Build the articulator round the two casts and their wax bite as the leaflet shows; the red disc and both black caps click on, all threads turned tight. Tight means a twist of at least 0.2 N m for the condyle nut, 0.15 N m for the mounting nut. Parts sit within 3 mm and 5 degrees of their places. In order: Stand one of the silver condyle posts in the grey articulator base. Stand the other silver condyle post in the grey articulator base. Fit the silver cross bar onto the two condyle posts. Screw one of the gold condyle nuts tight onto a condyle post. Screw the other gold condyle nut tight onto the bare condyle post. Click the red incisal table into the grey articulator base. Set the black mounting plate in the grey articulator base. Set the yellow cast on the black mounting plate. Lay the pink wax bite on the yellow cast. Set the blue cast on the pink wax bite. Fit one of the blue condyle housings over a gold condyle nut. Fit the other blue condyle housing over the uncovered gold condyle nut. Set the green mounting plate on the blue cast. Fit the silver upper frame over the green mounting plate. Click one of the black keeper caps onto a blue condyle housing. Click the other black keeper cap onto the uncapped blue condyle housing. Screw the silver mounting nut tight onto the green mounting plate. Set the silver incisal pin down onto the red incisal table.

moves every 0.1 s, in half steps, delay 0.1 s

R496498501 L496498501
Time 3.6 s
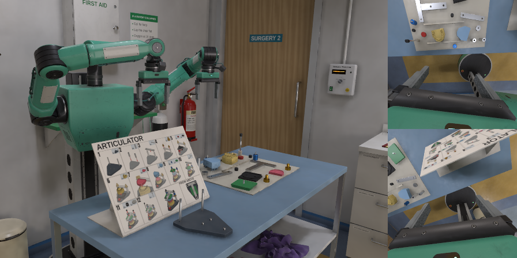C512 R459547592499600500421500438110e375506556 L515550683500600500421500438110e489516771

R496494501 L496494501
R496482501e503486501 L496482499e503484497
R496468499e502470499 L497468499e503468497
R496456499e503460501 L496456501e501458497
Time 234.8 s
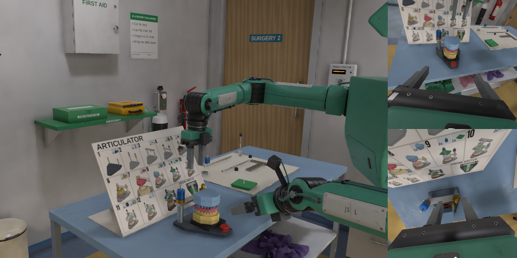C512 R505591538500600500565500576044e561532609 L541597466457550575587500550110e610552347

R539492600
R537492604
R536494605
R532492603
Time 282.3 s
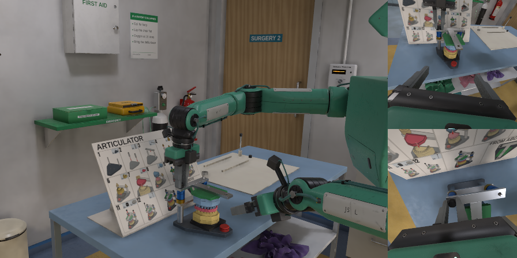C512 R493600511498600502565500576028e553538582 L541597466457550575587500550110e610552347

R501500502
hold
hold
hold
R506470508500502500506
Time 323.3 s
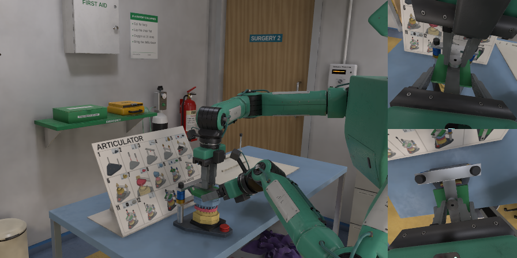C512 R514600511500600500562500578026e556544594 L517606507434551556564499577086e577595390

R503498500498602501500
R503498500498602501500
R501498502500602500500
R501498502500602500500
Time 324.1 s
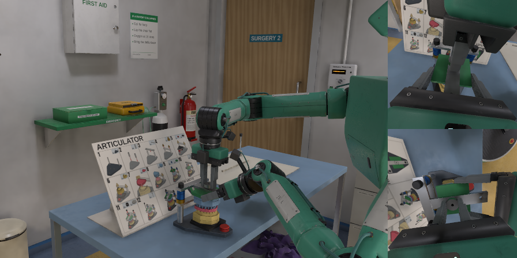C512 R514600511500600500572500431026e556547594 L516606507434550556564499577086e578595390

R501498502500602500500
R501498502501602502500
R503498500501602502500
R503498500501602502500
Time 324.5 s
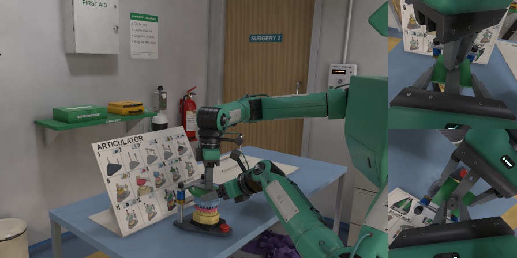C512 R514600511501600500502500400026e556549594 L516606507434550556564499577086e577595390

R501498502500602500500
R501498502500604500500
R502498503501602502500
R504498502501602502500
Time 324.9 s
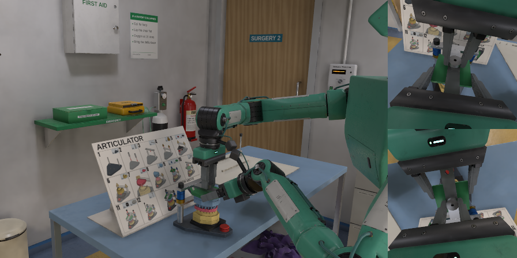C512 R514600511500600500430500428026e556551593 L516606507434551556564499577086e577595390

R503498500500602500500
R503498500500604500500
R501498502500596500500
R501498502500558500500
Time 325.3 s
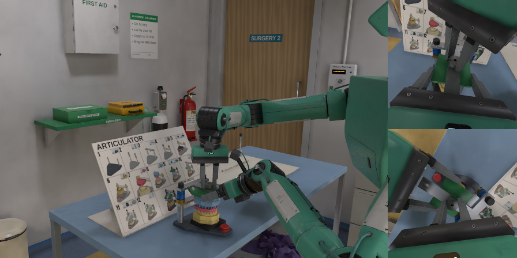C512 R514600511500600500401500489026e557553593 L517606507434551556564499577086e577595390

R502498503500520500500
hold
hold
R503498500500500500511
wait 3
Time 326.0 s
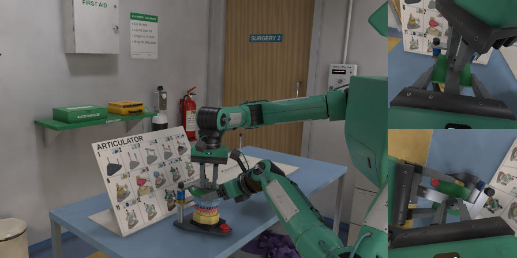C512 R514600511500600500401500515026e557555593 L517606507434551556564499577086e577595390

hold
hold
R503498500500492500500
R503498500501456502500
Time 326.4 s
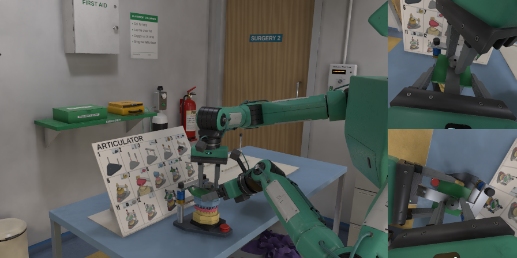C512 R514600511500600500401500515037e557555593 L516606507434551556564499577086e577595390

R501498502501418502500
R502498503500402500500
R504498502500398500500
R503498500500398500500
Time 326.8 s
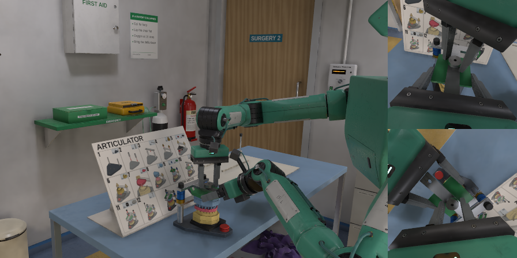C512 R514600511500600501404500473037e557552593 L517606507434551556564499577086e577595390

R503498500500398500500
R501496502500396500500
R501498502500396500500
R503498500500398500500
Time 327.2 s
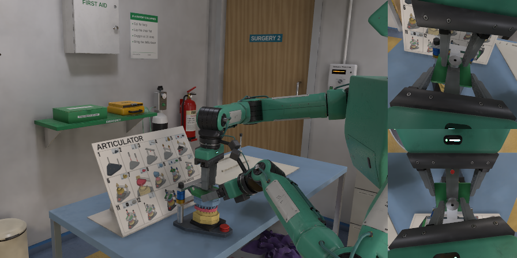C512 R514600511500600500451500413037e556550593 L517606507434551556564499577086e577595390

R503498500500398500500
R503496500500398500500
R502498503500398500500
R502498503500398500500
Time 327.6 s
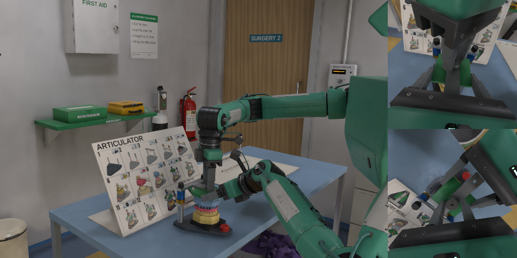C512 R514600511500600500527500404037e556547593 L517606507434551556564499577086e577595390

R503498500500398500500
R503498500500398500500
R503498500500398500500
R503498500500396500500
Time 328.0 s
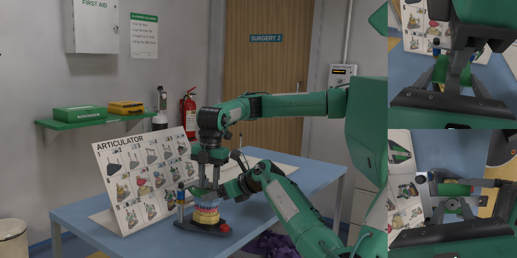C512 R514600511500600500591500459037e556546594 L517606507434551556564499577086e577595390

R503498500500396500500
R501498502500398500500
R501498502500398500500
R503498500500398500500
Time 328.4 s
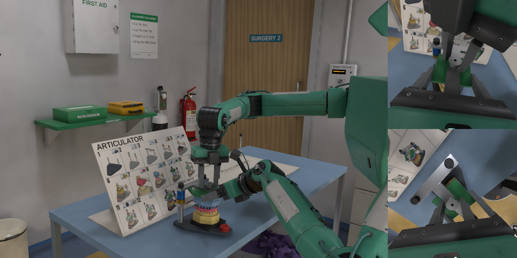C512 R514600511500600500596500527037e556544594 L517606507434551556564499577086e577595390

R504498502500398500500
R504498502500398500500
R503498500500398500500
R503498500500398500500
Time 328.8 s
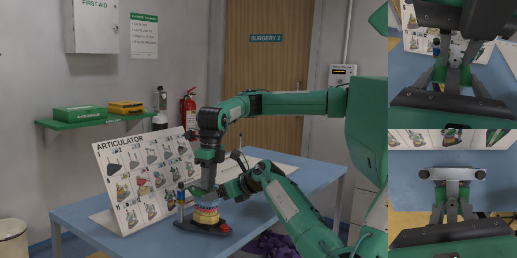C512 R514600511500600500540500592037e556543594 L517606507434551556564499577086e577595390

R501496502500398500500
R501496502500398500500
R503498500501404502500
R503500500501440502500
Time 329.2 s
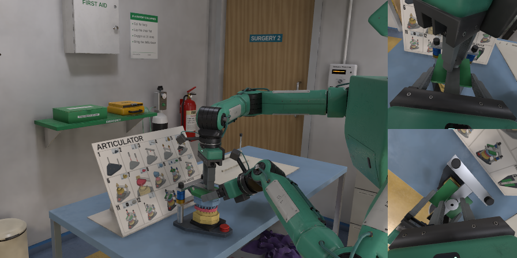C512 R514600511500600500473500596037e556542594 L517606507434551556564499577086e577595390

hold
hold
R503498500500500500463
hold
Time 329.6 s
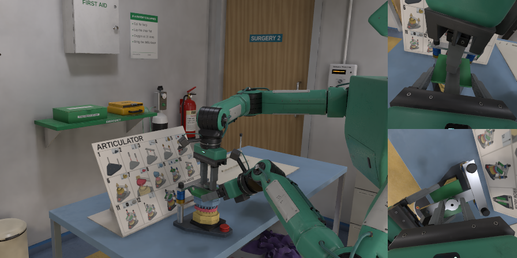C512 R514600511500600500441500581037e556541594 L517606507434551556564499577086e577595390

hold
hold
R504498502500508500500
R504498502500544500500
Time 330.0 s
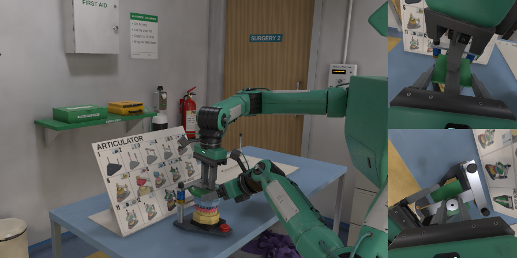C512 R514600511500600500441500580026e556541594 L517606507434551556564499577086e577595390

R503498500500582500500
R503498500499600498500
R503498500499602498500
R501498502500602500500
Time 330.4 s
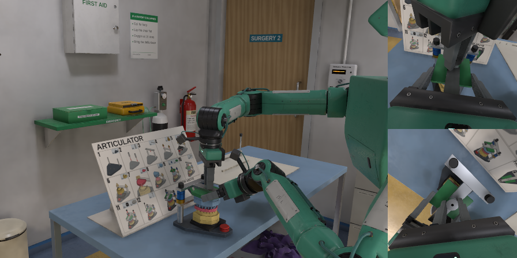C512 R514600511500600500479500598026e556542594 L517606507434551556564499577086e577595390

R503498500498602501500
R503498500498602501500
R503498500498602501500
R503498500498602501500
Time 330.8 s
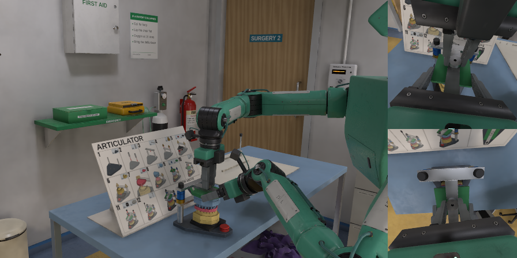C512 R514600511500600501562500578026e556543594 L517606507434551556564499577086e577595390

R503498500498604501500
R503498500498602501500
R503498500498602501500
R503498500498604501500
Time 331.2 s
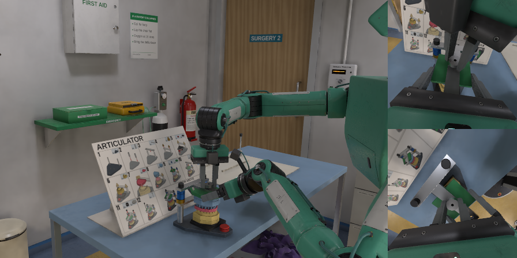C512 R514600511501600500599499512026e556545594 L517606507434550556564500577086e577595390

R501498502498604501500
R501498502500602503500
R501498502501602502500
R503498500501602502500
